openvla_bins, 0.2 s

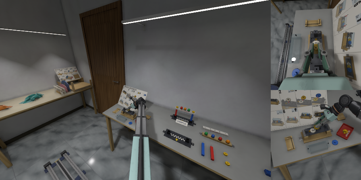R -80 218 1145, -64 43 64, 54 -33 77, 12. Camera 771, 0 -92 -40

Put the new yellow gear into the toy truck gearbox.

128 131 130 128 128 128 0
